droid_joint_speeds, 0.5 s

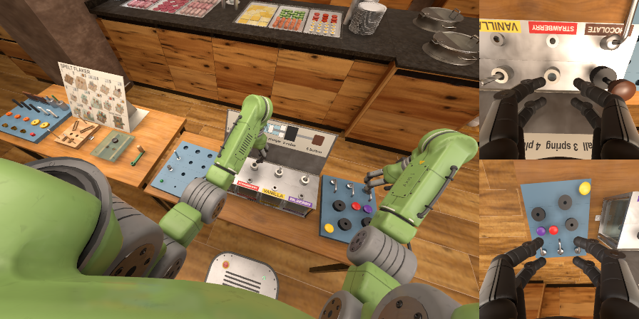R joints 24 -3 69 51 113 157 1, 494 -380 235, 0 0 -100, 4 100 0, 46, tips 18 -31 147, 18 31 146, -18 31 146, -18 -31 146. L joints -13 -1 62 52 120 148 41, 530 90 206, 0 0 -100, 4 100 0, 42, tips 18 29 147, 18 -29 146, -18 -29 146, -18 28 146. Torso joints 784. Base. Camera 102 18 838, 52 16 -84, 28 -96 0

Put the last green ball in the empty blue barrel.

[0.00, 0.01, -0.02, 0.00, 0.01, -0.01, 0.01, 0.63, 0.000, 0.000, 0.000, 0.000, 0.000, 0.000, 0.000, 0.000, 0.000, 0.000, 0.000, 0.000, 0.41, -0.71, 0.73, 0.05, -0.15, 0.18, -0.56, 0.66, 0.000, 0.000, 0.000, 0.000, 0.000, 0.000, 0.000, 0.000, 0.000, 0.000, 0.000, 0.000, 0.002, 0.000, 0.000, 0.000]
